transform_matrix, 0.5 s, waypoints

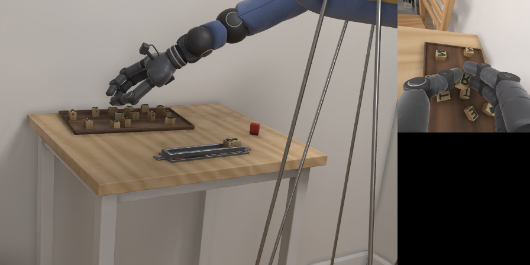R 787 -271 881, 69 37 -62, 66 -67 33, 5, tips 0 -14 175, 15 8 176, -15 18 178. Base. Camera -190 944 1273, 49 -82 -29, -84 -53 9
matrix: 0.297 0.662 0.688 0.787 0.638 -0.674 0.373 -0.271 0.711 0.328 -0.622 0.881; gripper: 0.005; thumb: 0.000 -0.014 0.175; index: 0.015 0.008 0.176; middle: -0.015 0.018 0.178
base: 0.000 0.000 0.000

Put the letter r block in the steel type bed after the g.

matrix: -0.199 0.948 0.248 0.689 0.664 -0.056 0.745 -0.273 0.720 0.313 -0.619 0.882; gripper: 0.000; thumb: 0.000 -0.009 0.174; middle: -0.015 0.011 0.176
base: 0.000 0.000 0.001
